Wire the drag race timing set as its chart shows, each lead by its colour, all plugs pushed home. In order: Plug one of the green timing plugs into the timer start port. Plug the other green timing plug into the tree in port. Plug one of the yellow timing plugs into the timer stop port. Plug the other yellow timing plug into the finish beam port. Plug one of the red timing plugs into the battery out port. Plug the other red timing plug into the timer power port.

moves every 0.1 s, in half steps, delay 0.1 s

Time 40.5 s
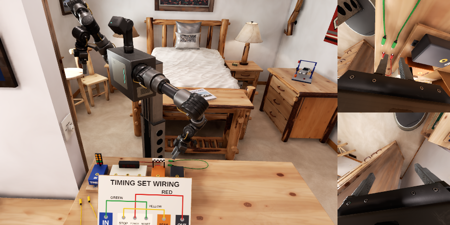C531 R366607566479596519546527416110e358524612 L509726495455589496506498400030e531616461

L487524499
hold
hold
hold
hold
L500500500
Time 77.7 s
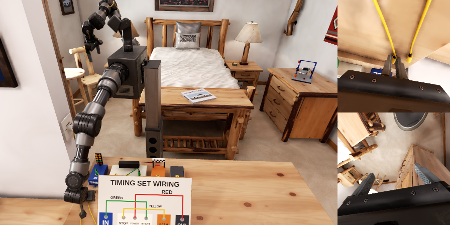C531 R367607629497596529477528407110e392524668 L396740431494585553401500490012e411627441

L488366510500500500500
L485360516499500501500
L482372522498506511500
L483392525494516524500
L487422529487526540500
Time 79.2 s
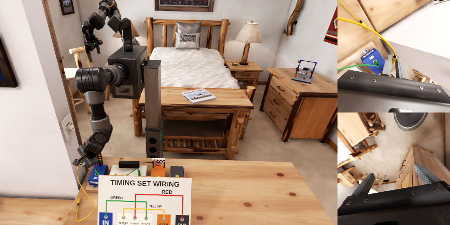C531 R367607629497596529477527407110e392524668 L389696450446580524444444561012e424577443

L497502533470518521500
L498502523484510512500
L498500514490506507500
L499500507
hold
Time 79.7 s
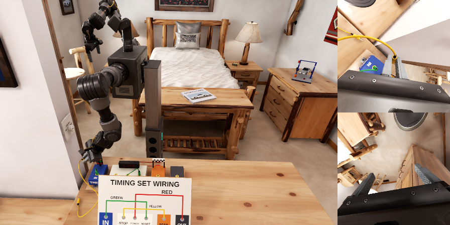C531 R367607629497596529477527407110e392524668 L388696457435574515462451579012e425583442

hold
hold
hold
hold
hold
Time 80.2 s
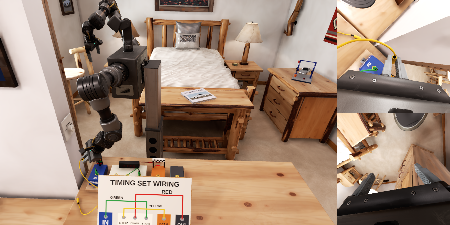C531 R367607629497596529477527407110e392524668 L388696457434574514463452579012e425584441

hold
hold
hold
hold
B500500508
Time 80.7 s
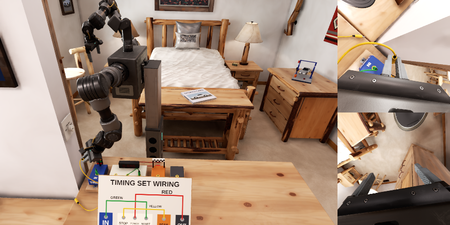C531 R367607629497596529477527407110e392524668 L388696457434574514463452579012e425584441

B500500523
L503500500 B500500541
B500500555
R503500494 L506500497 B500500565
B500500571
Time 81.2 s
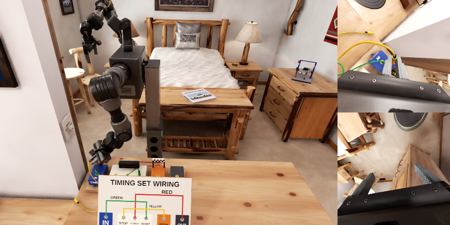C531 R364607621495596528487527405110e385524662 L403696452433574508455452575012e440584440

B500500568
B500500563
B500500552
B500500537
L497500500 B500500518
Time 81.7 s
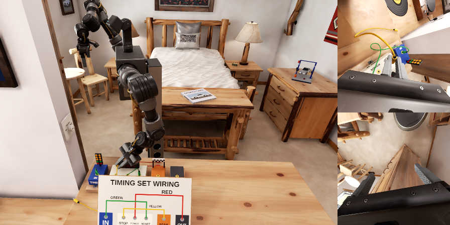C531 R361607600488596526509528404110e371524645 L438696445433574492439452563012e477584443

R497500503 L496500502
R496500504 L494500500
L496498502
hold
hold
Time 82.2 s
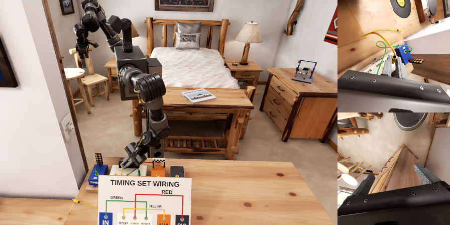C531 R360607598487596526512527405110e370524643 L442696445434574490437452561012e482584444

hold
hold
hold
hold
L492506506496510502500
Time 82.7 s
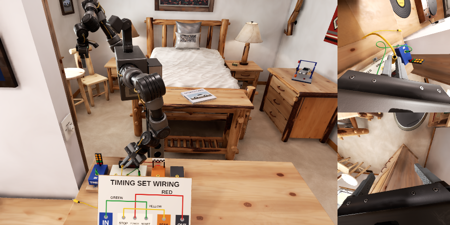C531 R360607598487596526512527405110e370524643 L442696445434574490437452561012e482584444

L484514512492520503500
L475524518485538505500
L471526520479552508500
L471526522472562512500
L471524522469564515500
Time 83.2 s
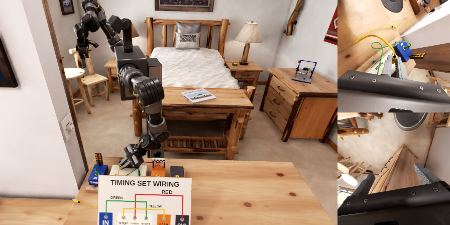C531 R360607598487596526512527405110e370524643 L438700448430572498453456577012e480589442

L475522521470562518500
L475522521470562521500
L477524522470560524500
L477526522467558527500
L477528522469554528500
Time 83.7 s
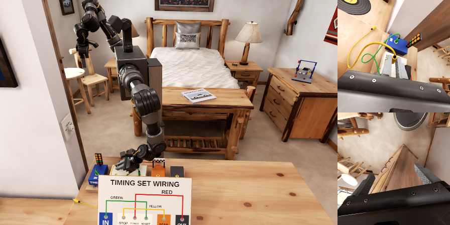C531 R360607598487596526512527405110e370524643 L432706453424562520505475597012e477600439

L477532519470548527500
L478536518480534519500
L482538516488520510500
L488528513496508504500
L493518507
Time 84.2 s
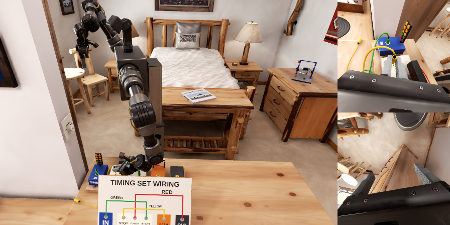C531 R360607598487596526512527405110e370524643 L427714457423553534540499592012e473613438

hold
hold
hold
L500504506499500499500
L502508510
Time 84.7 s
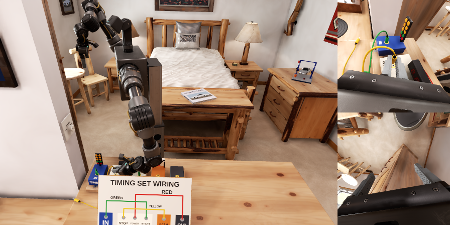C531 R360607598487596526512527405110e370524643 L426716458423553535541500591012e472616438

L500512511
L503514508
L500514506
L500514503
L500514500
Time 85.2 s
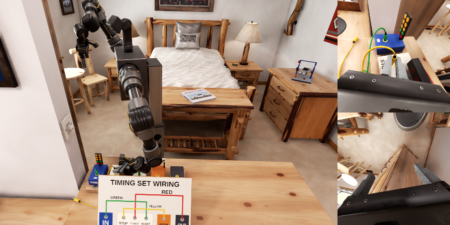C531 R360607598487596526512527405110e370524643 L426719460423554535541500591012e471619438

L500514500
L500512500
L500512500
L500512500
hold
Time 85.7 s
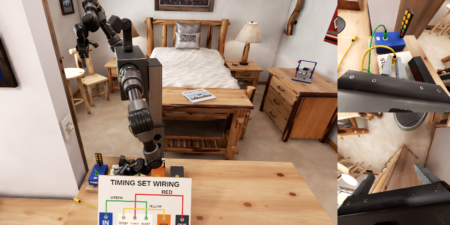C531 R361607598487596526512527405110e370524643 L427721460423553535541500591012e471622438

hold
hold
L500514500
L500522500
L500532500
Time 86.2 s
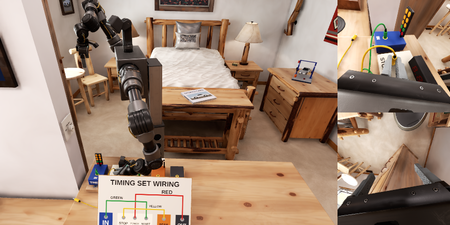C531 R360607599487596526512527405110e370524643 L427722460423553535541500591012e470623438

L499534501
L499530501
L500528500
L500516500498500493500
L500506500
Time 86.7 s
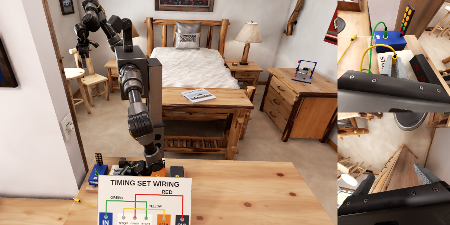C531 R361607599487596526512527405110e370524643 L427724460421551535541501591012e470627439

L500502500
hold
hold
hold
hold
